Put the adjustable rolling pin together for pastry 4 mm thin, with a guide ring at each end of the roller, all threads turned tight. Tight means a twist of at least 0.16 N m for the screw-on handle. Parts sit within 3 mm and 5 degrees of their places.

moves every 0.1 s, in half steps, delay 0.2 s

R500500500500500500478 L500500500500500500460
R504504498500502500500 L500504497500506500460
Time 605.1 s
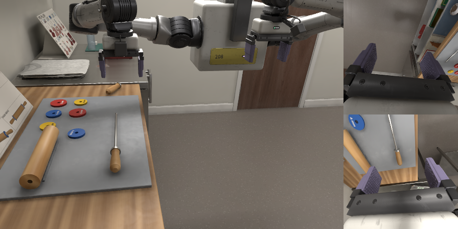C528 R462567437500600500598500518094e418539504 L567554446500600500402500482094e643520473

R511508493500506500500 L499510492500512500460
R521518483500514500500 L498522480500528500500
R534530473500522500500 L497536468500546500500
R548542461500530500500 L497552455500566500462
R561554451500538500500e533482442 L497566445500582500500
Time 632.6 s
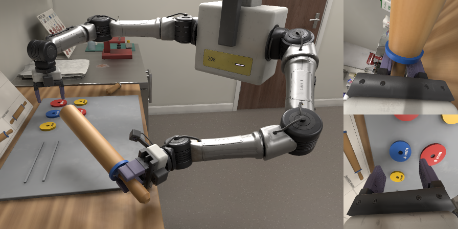C528 R384610485500600500589500546072e418556559 L471607370427498431482597517031e584591406

hold
hold
hold
R497498498
hold
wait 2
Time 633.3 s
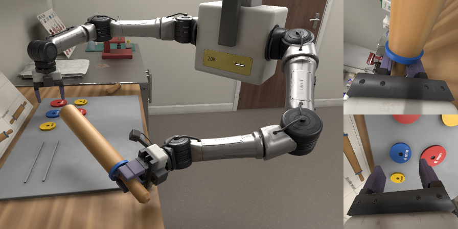C528 R384610485500600500589500545072e418556559 L471607370427498431482597517031e584591406

R500512500
R500526500
R500548500
R500562500
R500562500501500498500
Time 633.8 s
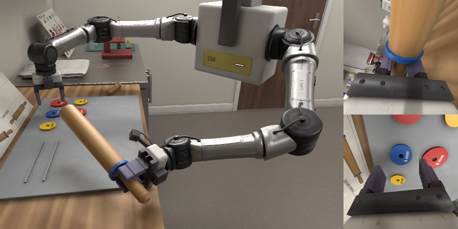C528 R384613485500600500589500545072e418557559 L471607370427498431482597517031e584591406

R500550500
R498532499
R498516499
hold
hold
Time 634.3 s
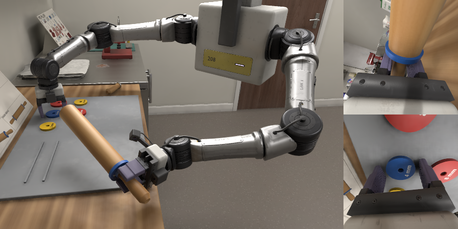C528 R384626485500600501589499545072e418562557 L471607370427498431482597517031e584591406

hold
R498500499500500500460
R498500499500500500460
R500500500500500500460
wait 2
R498498499500500500460
R498498499500500500490
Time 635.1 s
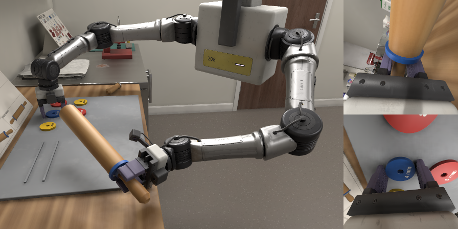C528 R384626486500600501589499545058e418563557 L471607370427498431482597517031e584591406

R500500497499500502490
R500496497499500502490
R500490500
R501480496497498498500
R503472487495496494500e500486500
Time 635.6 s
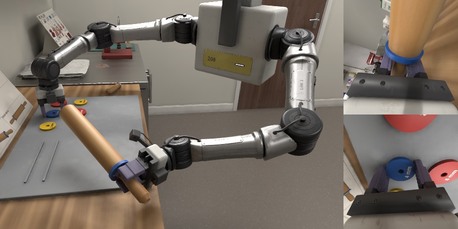C528 R384626485500600500589500545056e418563557 L471607370427498431482597517031e584591406

R508462471487490487500e499486492
R515454451479484481500
R526450431468476473500
R534450415456468468500
R540448407447464467500
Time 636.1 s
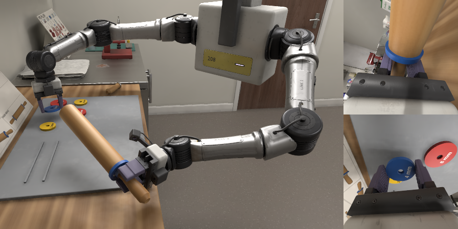C528 R387617478511599489585497553056e418560556 L471607370427498431482597517031e584591406

R544444405442464467500
R544440408438466469500
R546436412434468471500e508526463
R547432417431472474500e507524462
R546430424430476476500
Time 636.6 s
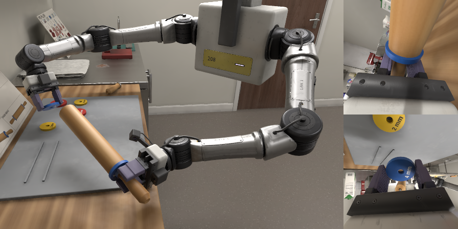C528 R397603455546576454564508576056e419565547 L471607370427498431482597517031e584591406

R543434435436480478500
R536442447445486483500
R527454462459492488500
R516470477472496493500
R510484487485498496500
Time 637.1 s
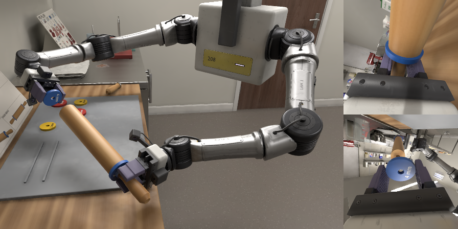C528 R408586438567533434554539574056e422573538 L471607370427498431482597517031e584591406

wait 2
R498500499500500500500
hold
R504500495
R510502490
R519508479
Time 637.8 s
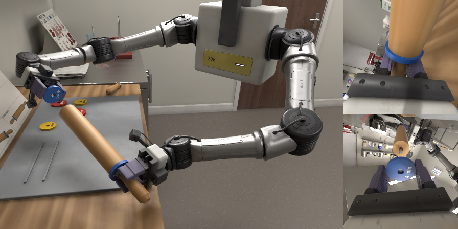C528 R410583436568525432554545571056e423575536 L471607370427498431482597517031e584591406

R530512468500498500500
R538514461
R538514461e507506478
R530512468502500501500e505500481
R522508474
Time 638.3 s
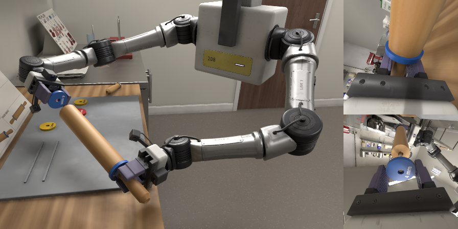C528 R416586430569525432554545571056e424577532 L471607370427498431482597517031e584591406

R518506481
R516508482
R516506482
R515506484
R511504486
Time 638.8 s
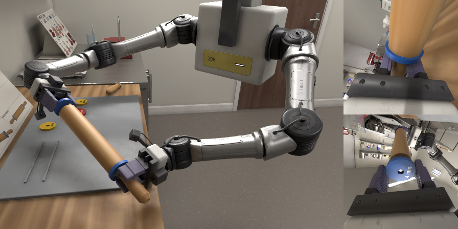C528 R422588423569526432553545572056e426578528 L471607370427498431482597517031e584591406

R507502491
R505500494
hold
hold
hold
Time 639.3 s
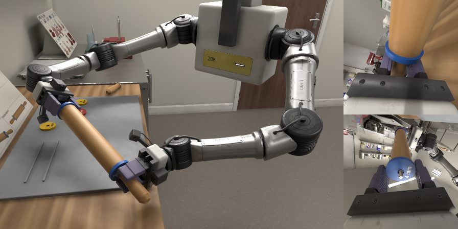C528 R425589421569526432553545572056e427579526 L471607370427498431482597517031e584591405

R498500499500500500516
hold
hold
R501500498
hold
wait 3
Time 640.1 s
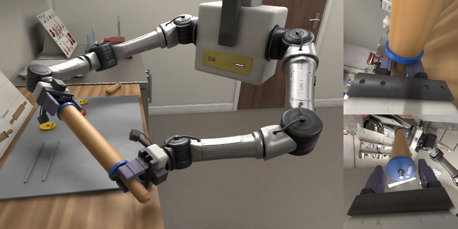C528 R425589420569526432553545572072e427579526 L471607370427498431482597516031e584591406

R496498502
R492496507
R485494513
R476490524
R469490539500498503476e487486530
R467492558501496508500
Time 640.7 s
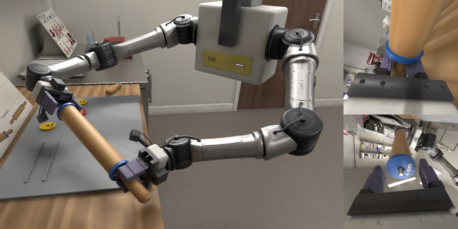C528 R424589422569526432553545572072e426579527 L471607370427498431482597516031e584591406

R475500577502494517500
R485510595504490524500
R496518609505486532500
R505524618506480538500e485476605
R510528624508476539500e489468605
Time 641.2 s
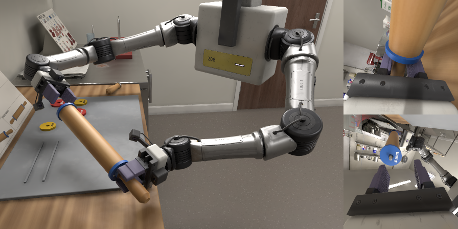C528 R418588439568535436545549575049e422576542 L471607370427498431482597516031e584591405

R513530627509472540500
R512530628510470543500
R513530627511466541500
R511528625512462540500
R511528625515456539500
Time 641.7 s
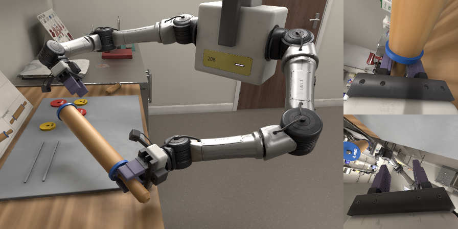C528 R420595470563562453510554584048e420569568 L471607370427498431482597516031e584591405

R509526626518452539500
R510526624519450538500
R508524623520446533500
R508522623523444528500
R506520619527442524500
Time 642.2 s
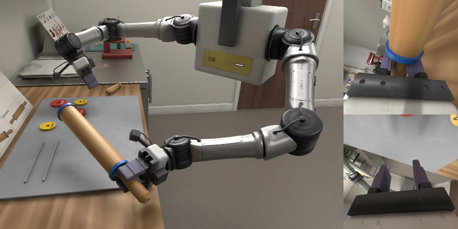C528 R423602503549586484461538584048e424562588 L471607370427498431482597516031e584591405

R507520615530440521500
R507516602531444516500
R505512585527454511500
R504510564521466506500
R501506541515478504500
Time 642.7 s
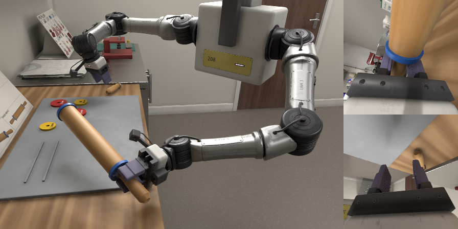C528 R425607533528593524419509558048e429557601 L471607370427498431482597516031e584591405

R501502521509488502500
R499500507
hold
hold
hold
